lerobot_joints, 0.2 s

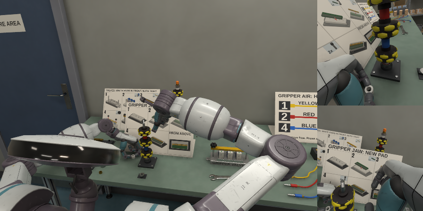R joints 137 49 -79 120 -109 80 -89, 717 -70 244, 8 36 -93, 98 -20 1, 23, tips 24 28 133, 25 89 135, 9 54 93. L joints 106 47 -68 94 103 -63 -6, 759 106 3, -29 -23 -93, -60 80 -1, 6, tips 24 -38 132, 27 -74 135, 9 -55 79. Torso joints 298. Base. Camera -213 -333 798, 88 24 -41, 24 -97 -6
{"right_j1.pos": 137.2, "right_j2.pos": 48.6, "right_j3.pos": -79.0, "right_j4.pos": 119.9, "right_j5.pos": -109.4, "right_j6.pos": 80.4, "right_j7.pos": -88.6, "right_grip.pos": 20, "right_thumb_x.pos": 24.1, "right_thumb_y.pos": 27.5, "right_thumb_z.pos": 133.1, "right_index_x.pos": 25.3, "right_index_y.pos": 88.8, "right_index_z.pos": 135.2, "right_middle_x.pos": 8.9, "right_middle_y.pos": 53.9, "right_middle_z.pos": 92.5, "left_j1.pos": 105.6, "left_j2.pos": 47.1, "left_j3.pos": -68.3, "left_j4.pos": 94.5, "left_j5.pos": 102.9, "left_j6.pos": -63.5, "left_j7.pos": -6.4, "left_grip.pos": 5, "left_thumb_x.pos": 23.5, "left_thumb_y.pos": -38.2, "left_thumb_z.pos": 132.2, "left_index_x.pos": 26.6, "left_index_y.pos": -74.3, "left_index_z.pos": 135.4, "left_middle_x.pos": 8.7, "left_middle_y.pos": -54.8, "left_middle_z.pos": 79.3, "t1.pos": 298.1, "forward.pos": 0.0, "left.pos": 0.0, "turn_left.pos": 0.0}

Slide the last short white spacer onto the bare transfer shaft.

{"right_j1.pos": 138.1, "right_j2.pos": 53.8, "right_j3.pos": -78.4, "right_j4.pos": 123.0, "right_j5.pos": -108.3, "right_j6.pos": 83.5, "right_j7.pos": -87.0, "right_grip.pos": 20, "right_thumb_x.pos": 24.1, "right_thumb_y.pos": 27.4, "right_thumb_z.pos": 133.2, "right_index_x.pos": 25.3, "right_index_y.pos": 88.9, "right_index_z.pos": 135.2, "right_middle_x.pos": 8.9, "right_middle_y.pos": 53.9, "right_middle_z.pos": 92.7, "left_j1.pos": 108.9, "left_j2.pos": 49.3, "left_j3.pos": -69.2, "left_j4.pos": 98.7, "left_j5.pos": 100.0, "left_j6.pos": -61.5, "left_j7.pos": 4.1, "left_grip.pos": 0, "left_thumb_x.pos": 25.1, "left_thumb_y.pos": -43.7, "left_thumb_z.pos": 130.7, "left_index_x.pos": 27.6, "left_index_y.pos": -68.8, "left_index_z.pos": 132.9, "left_middle_x.pos": 8.7, "left_middle_y.pos": -55.2, "left_middle_z.pos": 78.9, "t1.pos": 298.5, "forward.pos": 0.0, "left.pos": 0.1, "turn_left.pos": 0.0}
